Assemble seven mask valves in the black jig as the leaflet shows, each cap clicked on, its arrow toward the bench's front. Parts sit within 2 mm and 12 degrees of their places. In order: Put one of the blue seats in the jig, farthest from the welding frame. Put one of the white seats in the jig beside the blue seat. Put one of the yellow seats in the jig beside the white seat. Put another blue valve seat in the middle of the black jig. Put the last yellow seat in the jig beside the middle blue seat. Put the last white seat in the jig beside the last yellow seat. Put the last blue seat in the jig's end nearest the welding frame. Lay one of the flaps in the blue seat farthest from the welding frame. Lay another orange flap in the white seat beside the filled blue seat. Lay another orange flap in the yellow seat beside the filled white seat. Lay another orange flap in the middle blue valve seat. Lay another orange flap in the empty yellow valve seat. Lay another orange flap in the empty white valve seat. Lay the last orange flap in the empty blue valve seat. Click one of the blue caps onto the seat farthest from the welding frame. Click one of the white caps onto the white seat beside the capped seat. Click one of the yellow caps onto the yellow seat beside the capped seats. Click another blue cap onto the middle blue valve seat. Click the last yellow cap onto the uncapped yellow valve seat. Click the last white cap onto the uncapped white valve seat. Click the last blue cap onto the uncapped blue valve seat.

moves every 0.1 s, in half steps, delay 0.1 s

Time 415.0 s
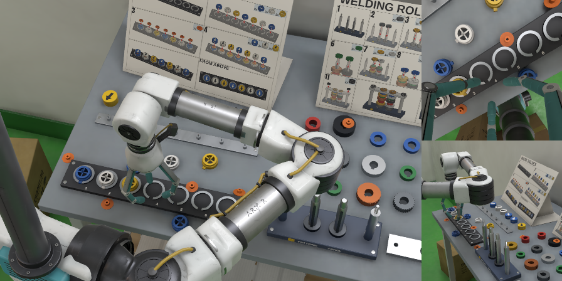C556 R453846450499600501529501404046t500470699i525515699m475514699e538782426

R561520443499432496500
R533526465497460499500
R513520484497480499500
hold
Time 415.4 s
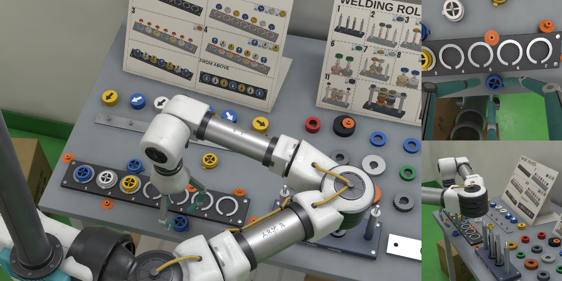C556 R465849439500600501567501426046t500470699i525515699m475514699e548785411

hold
hold
hold
R497516499i499499500m501500500
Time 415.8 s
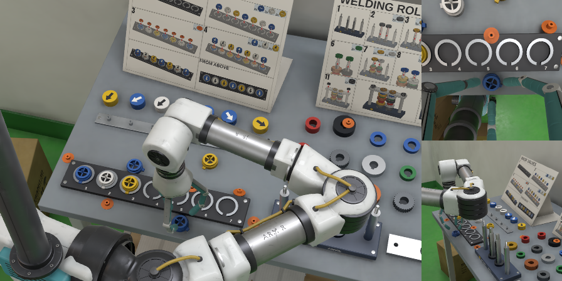C556 R466850439500600500569500428046t500470699i525515699m475514699e549785410

R496532500t500505499i494496499m506497499
R496542500t500501500i499499500m501500500e506518487
R498538501t500502500i498498500m502499500
R497528499t500506499i493496498m507496498
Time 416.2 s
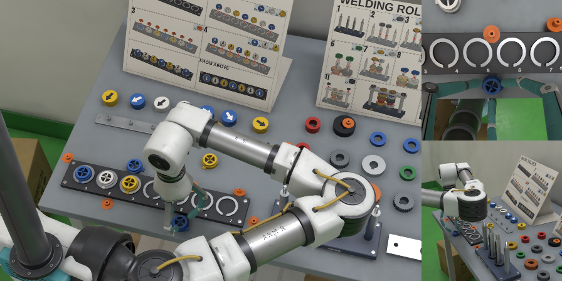C556 R466855439500600500569500428040t500473699i522513699m478513699e549788409

R497518499t500501500i499500500m501499500
Rt500498501i503502501m497501501
Rm495503502
hold
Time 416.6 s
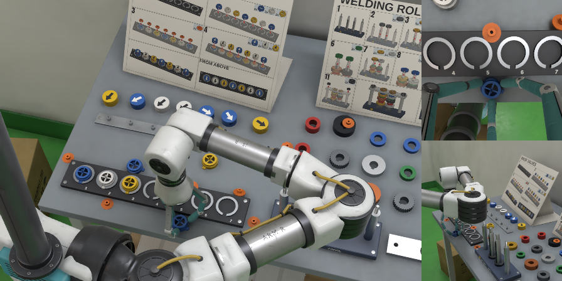C556 R466858439500600500569500428039t500474699i522513699m478513699e549789409

Rt500503500i498499500m502499500
Rt500505500i496498500m504497500
Rt500505500
Rt500505500i496498500m504498500
Rt500502499i498498499
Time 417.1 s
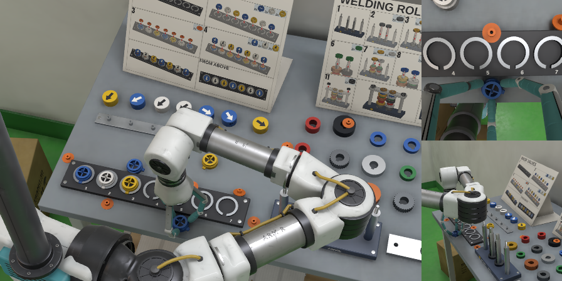C556 R466858439500600500569500428035t500476700i521512699m479512700e549789409

Rt500506498i492495497m508495497
Rt500506498i491495497m509495497
Rt500506498m509495497
hold
Rt500506499
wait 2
R497488499
R497474499
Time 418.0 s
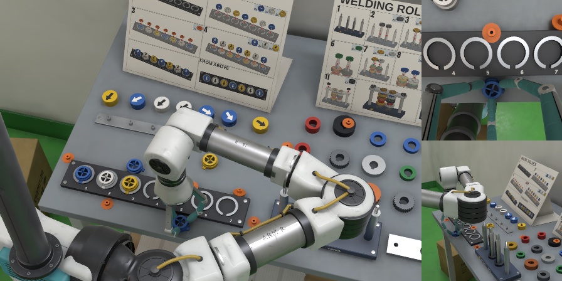C556 R466858439500600500569500428030t500479699i519511699m481511699e549789409

R493450505502508499500
R486434512500522500500
R472432533500554500500
R458442551500584500500
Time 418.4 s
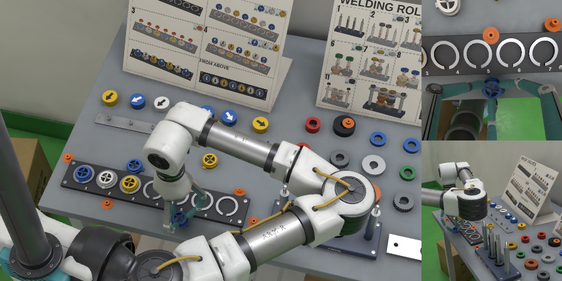C556 R466852439500600500566500425030t500480699i519511699m482511699e548786410

R448462568500608500500e457474571
R442480575500620500500e452482573
R440500576500622500500e450492569
R442514571502616499500
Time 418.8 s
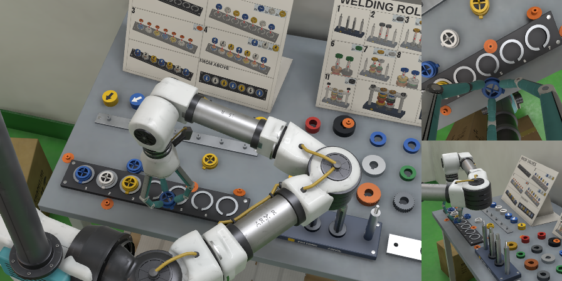C556 R459844449500600500519500402030t500480699i519511699m482511699e541781422

R455530555502592499500
R469536536502562499500
R483528517503532501500
R494516507503514501500
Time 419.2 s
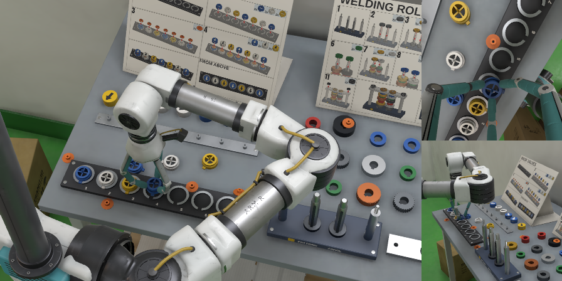C556 R451848459500600500464500407030t500480699i519511699m482511699e534783431

hold
R497500499
R497498499500500500500
hold
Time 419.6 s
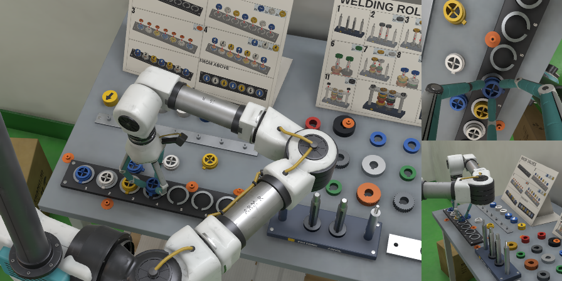C556 R450850460500600501458500409030t500480699i519511699m482511699e534784431

R497500499499500496500
R496506500496500491500
R494512500494500485500
R492514501496500484500
R493512499497500488500
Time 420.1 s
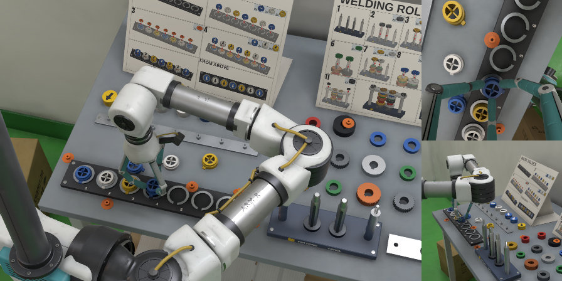C556 R450852460505600498458501409030t500480699i519511699m482511699e531783434

R495508498
R496504500499502496500
R494502500499506498500
R492500501500510500500
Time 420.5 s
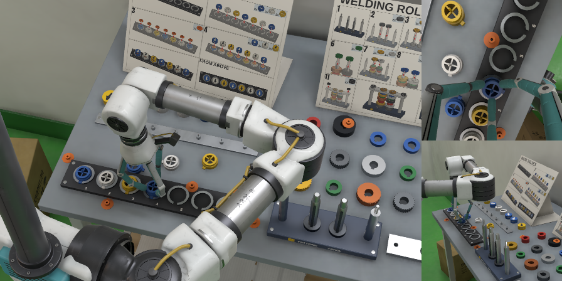C556 R450853460509600497458501409030t500480699i519511699m482511699e528783437

R493500499503514501500
R496500500502512506500
R499500498504504509500i491498498m507495498
R501502497503494512500
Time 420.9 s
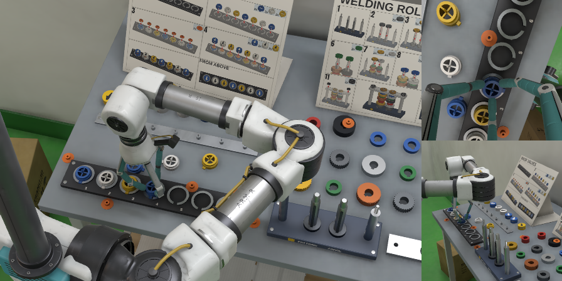C556 R449854460507600498452501412029t500480699i520510699m483511699e528784437

R505504496503486512500
R505504496504486509500m506494498
hold
hold
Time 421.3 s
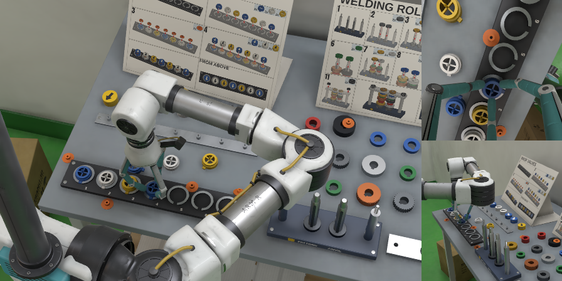C556 R450854460502600499457500410029t500480699i518512699m482511699e532786433

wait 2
Rt500503499i496498499m504498499
Rt500499500i500500501m500500501
Ri501501500m499500500
Rt500498500i501501500m499501500
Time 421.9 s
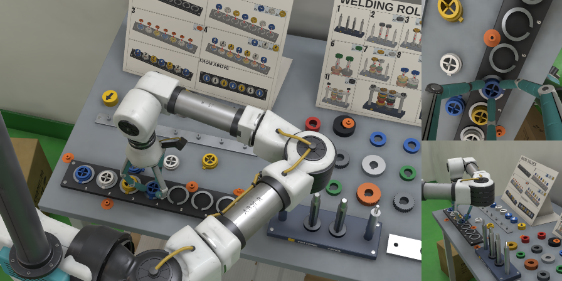C556 R450855460501600500458500409031t500479699i518512699m480511700e533786432

Rt500498500i502501499m498501499
Rt500497500i502501500m498501500
Rt500494500i505502500m495503500
hold
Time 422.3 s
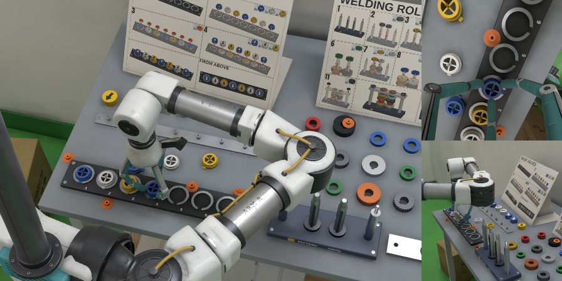C556 R450855460501600500458500409035t500477699i520513699m479512699e533786432

hold
Rt500499500i502500500
R497492499
R498478501
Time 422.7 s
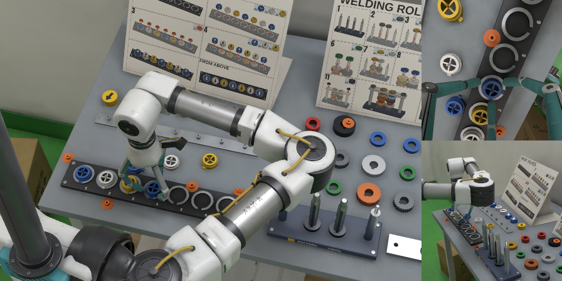C556 R450855460501600500458500409045t500471699i525515699m474514700e533786432

R501462504
R510448509500502500500
R532452522498508501500
R563468539498516501500
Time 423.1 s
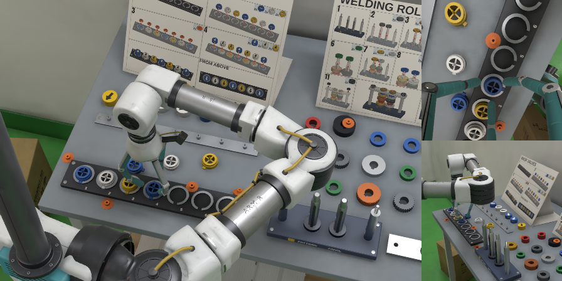C556 R451849461501600500458500409046t500471699i525515699m474514699e533784432

R593484555500522500500
R611492568500526500500
R617496572502526499500
R615498572502526499500e536494449
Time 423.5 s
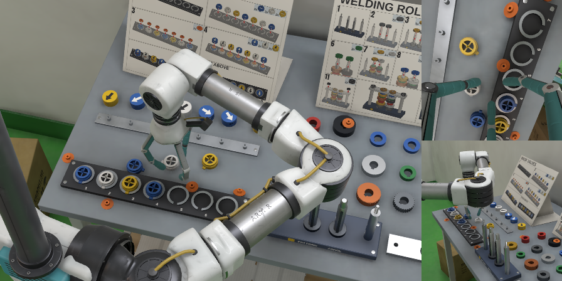C556 R466846470500600499447499415046t500471699i525515699m474514699e540782425

R598506562502522499500
R572520545502518499500
R540524525
R517518510
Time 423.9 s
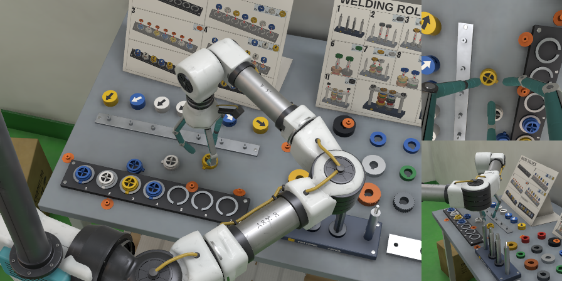C556 R482848480500600500437499422046t500471699i525515699m474514699e544782418

hold
hold
R497500499
hold
R497502499
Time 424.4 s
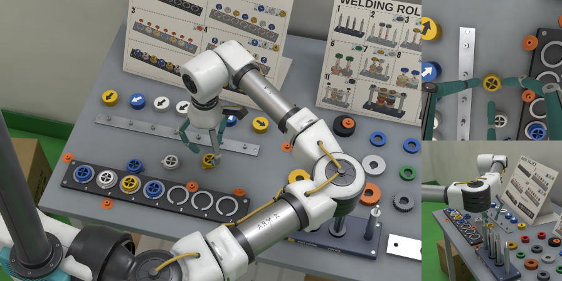C556 R483850481500600500436500423046t500471699i525515699m474514699e545783417

R497516499
R497532499
R497540499
R497538499t500501500i498499500m502499500
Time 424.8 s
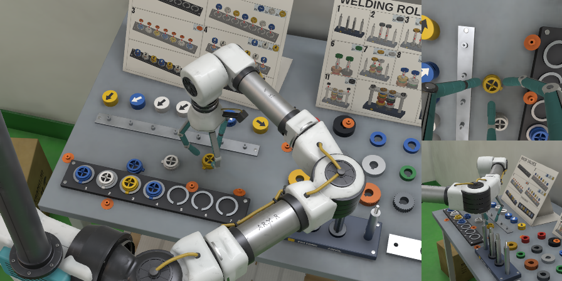C556 R483853481500600500436500423046t500471699i525515699m474514699e545784417

R497528499t500503499i496498499m505498499
R496518500t500501500i499499500m502500500
Rt500502500i497498500m504498499
Rt500499501i501500501m499501501
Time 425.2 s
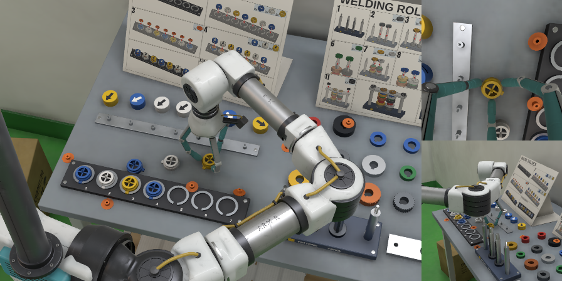C556 R483858481500600500436500423041t500473699i523513699m478513699e545787417

hold
Rt500504500i497498500m503498500
Rt500505500i496498500
Rt500505500i496498500m505497500
Rt500502499m503498499
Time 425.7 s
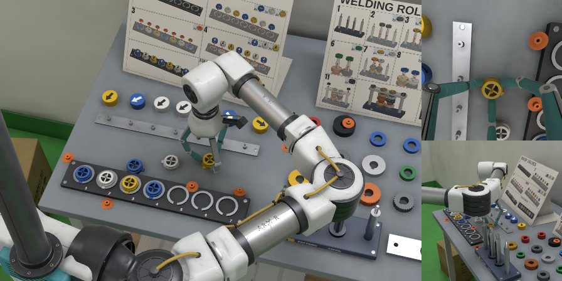C556 R483858481500600500436500423037t500475699i522512699m479512700e544787417

Rt500506498i492496497m508495497
Ri491495497m509495497
Rt500506499i490495497
Rt500506499i493495499
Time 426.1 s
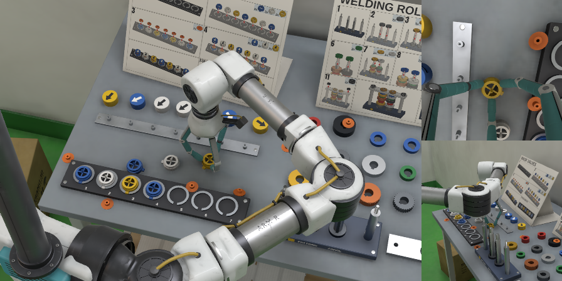C556 R483858481500600500436500423031t500477699i519511699m482511699e544787417

hold
Ri493495498
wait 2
R497488499
R497474497
R492450490500496500500t500506498m507495498
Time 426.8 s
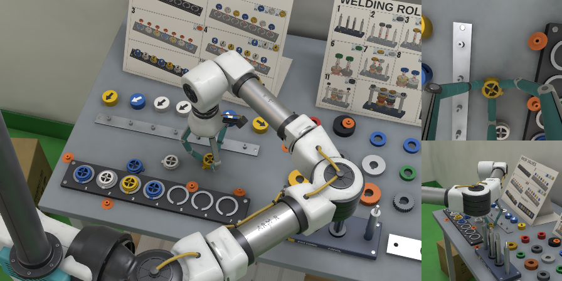C556 R483857481500600500436500423030t500478699i518510698m482511699e544787417

R480434476500488500500
R456432444500470500500
R430442412500454500500
R414470388499442498500
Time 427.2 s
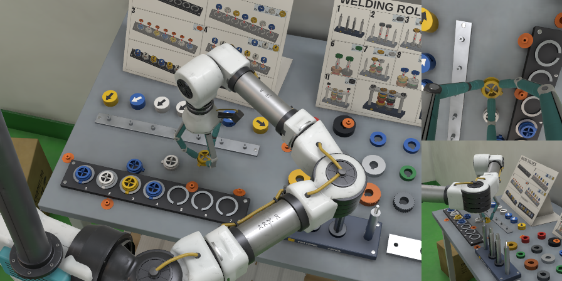C556 R479848476500600500444500417030t500478699i518510699m481510699e545783417

R410498383499440498500e498498505
R428522406497450499500
R451534436498466501500
R473528465
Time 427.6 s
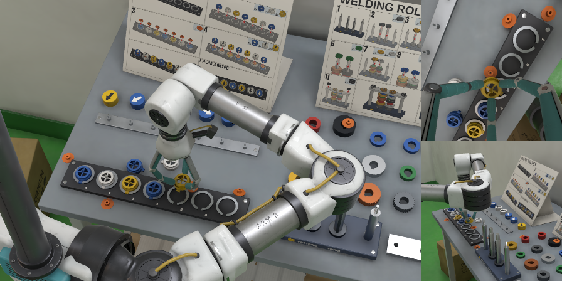C556 R467847459501600501472501404030t500478699i518510699m481510699e544782418

hold
R493504494498498501500
Rt500506499i494495498m509497498
hold
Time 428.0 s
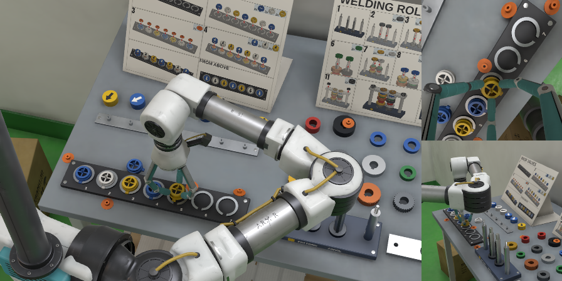C556 R464850456500600500477500403030t500478699i518510699m481510699e544784418

hold
R498504501498496494500
R496510501496492491500i492495498m507495498
R496514501495494487500
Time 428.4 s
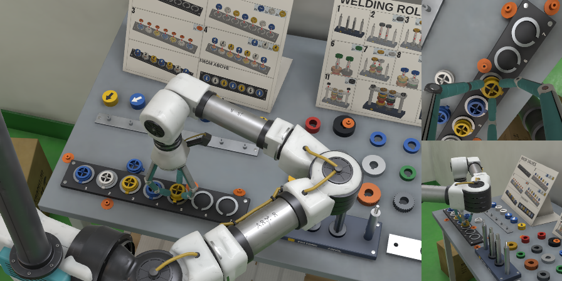C556 R464851456501600499478500402030t500478699i519510699m482511699e544784419

R494514502497496486500
R494510500
R496506500
R496504500499504498500
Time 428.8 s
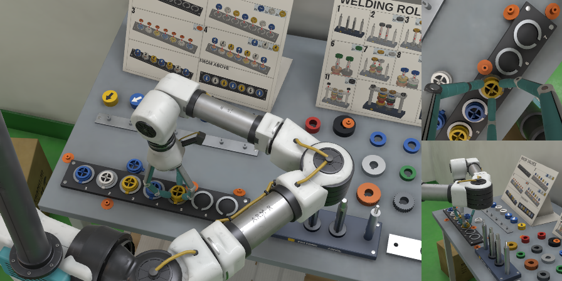C556 R464853456508600497480499402030t500478699i519510699m482511699e540784424

R494502500500508500500
R494502500501512502500
R494500500503514503500
R497502499502508506500
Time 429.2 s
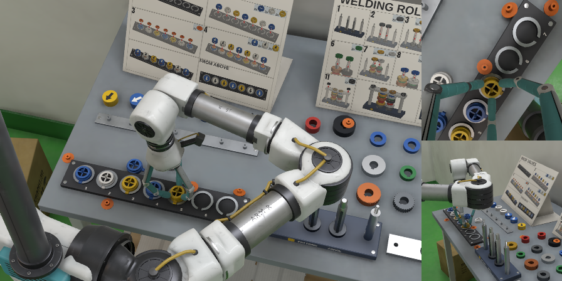C556 R464854456508600497476499403030t500478699i520510699m482511699e540784424

R499500498504500509500i491497498m506495498
R503502497503490512500
R505504496504486511500
R503502497503488507500
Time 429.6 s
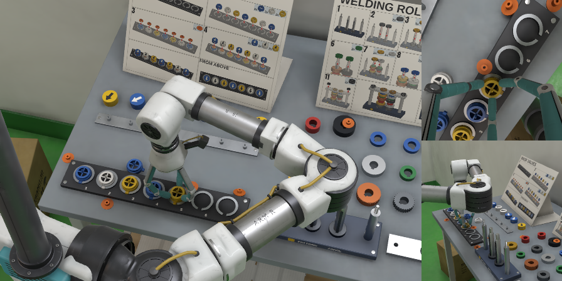C556 R464854456502600499476499403030t500478699i519510699m482511699e542785421

hold
hold
R498500501
hold
hold
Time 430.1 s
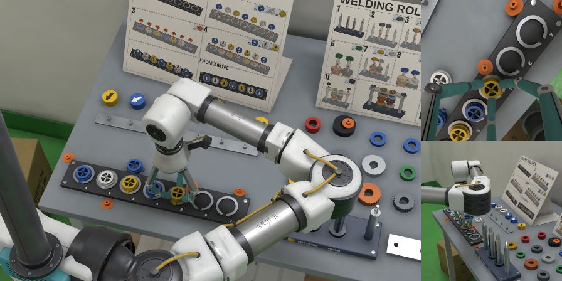C556 R464855456500600500480500402030t500478699i518511699m482510699e544786418

Rt500503499i497497499m504498499
R497500499t500499500i500500501m501500500
Ri501500500m499500500
Rt500498500i502501500m499501500
Rt500498500m498501500
Rt500497500i503502500m497502500
Rt500495500i505503500m494504500
hold
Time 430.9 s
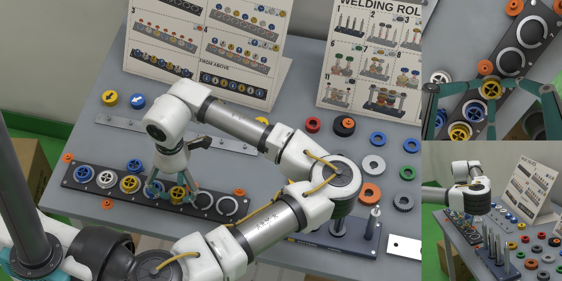C556 R465855456500600500480500402038t500474699i522513699m478512699e544786418

Rm498502500
hold
R497490499
R497478499
R497462503500498500500
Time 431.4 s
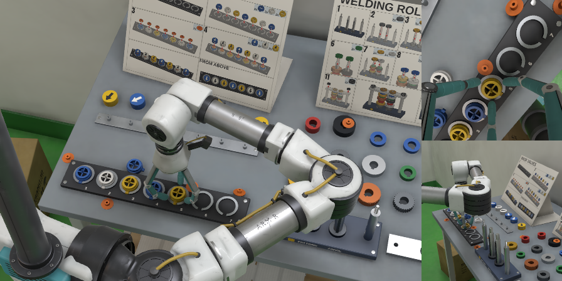C556 R465854456500600500480500402046t500471699i525515699m475515699e544786418

R494448513500494500500
R489450537500482500500
R483466569500464500500
R478484597500450500500
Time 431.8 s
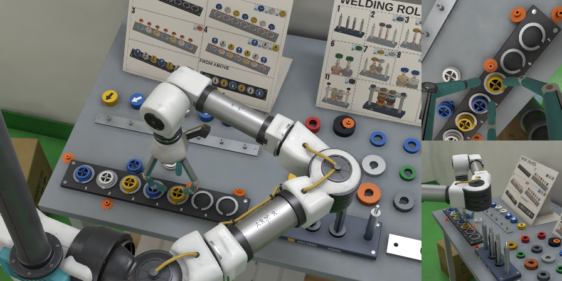C556 R464847459500600500486500401046t500471699i525515699m475515699e543783420

R474494614500442500500
R477504604502446499500
R481520576502460499500
R489526543502476499500
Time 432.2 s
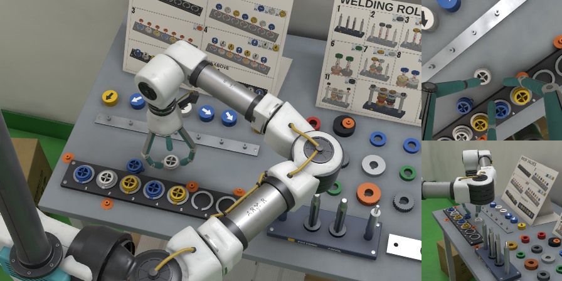C556 R460847477500600499516499401046t500471699i525515699m475515699e536782429

Re495504504
R498508505
hold
hold
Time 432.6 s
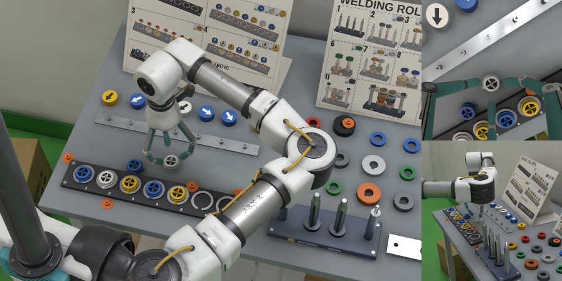C556 R460850480500600499523499403046t500471699i525515699m475515699e533783432

hold
R497514499
R496530500
R497542499
R497540499t500502500i499499500m502499500
